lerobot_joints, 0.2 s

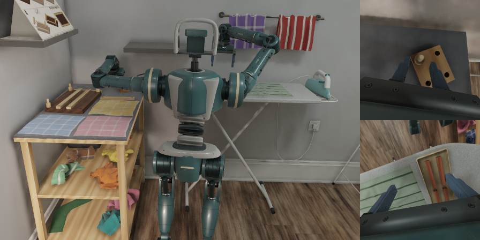R joints 144 34 -111 97 -46 97 -123, 389 -150 251, 0 0 -100, 0 100 0, 110. L joints 78 78 -68 78 -92 64 -6, 550 544 66, 58 -4 -81, -8 -100 -1, 44. Torso joints 243. Base. Camera -1487 -74 660, 92 8 -39, 10 -99 3
{"right_j1.pos": 143.5, "right_j2.pos": 34.5, "right_j3.pos": -111.4, "right_j4.pos": 96.8, "right_j5.pos": -46.5, "right_j6.pos": 97.3, "right_j7.pos": -123.3, "right_grip.pos": 100, "left_j1.pos": 78.0, "left_j2.pos": 77.8, "left_j3.pos": -68.1, "left_j4.pos": 78.0, "left_j5.pos": -91.7, "left_j6.pos": 63.9, "left_j7.pos": -5.7, "left_grip.pos": 40, "t1.pos": 242.7, "forward.pos": 0.0, "left.pos": 0.0, "turn_left.pos": 0.0}

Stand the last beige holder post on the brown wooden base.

{"right_j1.pos": 143.5, "right_j2.pos": 34.5, "right_j3.pos": -111.4, "right_j4.pos": 96.8, "right_j5.pos": -46.5, "right_j6.pos": 97.2, "right_j7.pos": -123.3, "right_grip.pos": 100, "left_j1.pos": 78.0, "left_j2.pos": 76.6, "left_j3.pos": -69.9, "left_j4.pos": 76.5, "left_j5.pos": -91.7, "left_j6.pos": 62.0, "left_j7.pos": -5.9, "left_grip.pos": 40, "t1.pos": 243.2, "forward.pos": 0.0, "left.pos": 0.1, "turn_left.pos": 0.0}
